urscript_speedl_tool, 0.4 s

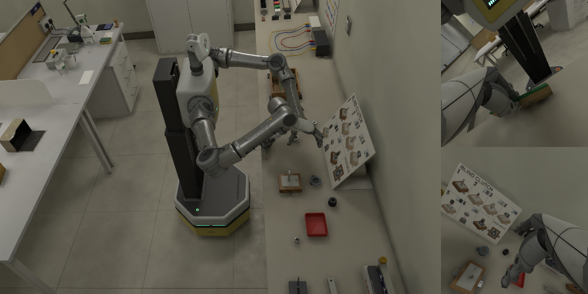R 237 1104 1048, 0 100 0, 100 0 -7, 104, tips 9 -10 133, 25 112 135, 6 113 135, -11 113 131. L 101 1406 1322, -8 100 1, 100 8 -6, 1, tips 17 -40 135, 25 -56 136, 7 -58 135, -11 -45 61. Base. Camera 1445, -8 72 69, 99 11 0

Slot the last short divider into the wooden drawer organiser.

speedl(in_tool([0.000, 0.000, 0.000, 0.00, 0.00, 0.00]), a=5) # right
rq_move(0) # right
set_thumb([0.000, 0.000, 0.000]) # right
set_index([0.000, 0.000, 0.000]) # right
set_middle([0.000, 0.000, 0.000]) # right
set_ring([0.000, 0.000, 0.000]) # right
speedl(in_tool([0.007, -0.009, -0.137, 0.00, 0.00, 0.00]), a=5) # left
rq_move(255) # left
set_thumb([0.000, 0.000, 0.000]) # left
set_index([0.000, 0.000, 0.000]) # left
set_middle([0.000, 0.000, 0.000]) # left
set_ring([0.000, 0.000, 0.000]) # left
set_base([0.000, 0.000, 0.000])
